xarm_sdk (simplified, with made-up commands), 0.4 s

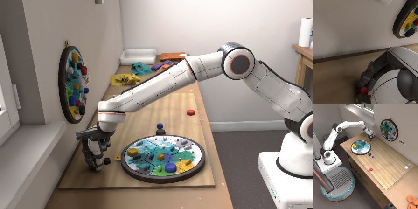R 814 -3 35, 2 -2 -100, 59 -81 3, 15, tips 22 47 176, 33 82 178, 8 86 178, -14 57 86, -30 58 78. Base. Camera 529 1019 679, 4 -93 -37, -100 -3 -4
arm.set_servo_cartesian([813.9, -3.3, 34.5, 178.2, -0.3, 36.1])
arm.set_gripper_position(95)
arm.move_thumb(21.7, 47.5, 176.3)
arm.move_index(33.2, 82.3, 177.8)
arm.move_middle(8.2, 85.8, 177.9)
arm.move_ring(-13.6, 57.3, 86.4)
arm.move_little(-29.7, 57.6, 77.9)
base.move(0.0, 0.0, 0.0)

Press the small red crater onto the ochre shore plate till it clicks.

arm.set_servo_cartesian([796.9, -4.5, 68.4, 178.2, -0.2, 34.0])
arm.set_gripper_position(0)
arm.move_thumb(22.6, 62.7, 171.8)
arm.move_index(32.3, 74.2, 174.7)
arm.move_middle(8.1, 77.5, 174.5)
arm.move_ring(-13.8, 58.9, 80.6)
arm.move_little(-30.3, 59.2, 73.4)
base.move(0.0, -0.1, 0.0)
